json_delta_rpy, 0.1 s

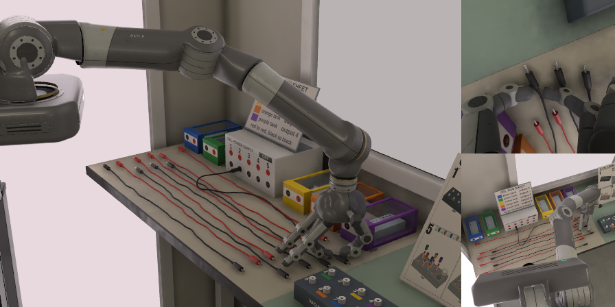R 721 -140 784, -5 0 -100, -100 -1 5, 14, tips 0 -20 158, 30 123 158, 0 17 160, -30 123 158. Base. Camera 293 -1493 1590, 13 92 -36, 99 -14 -1

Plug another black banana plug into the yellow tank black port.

{}
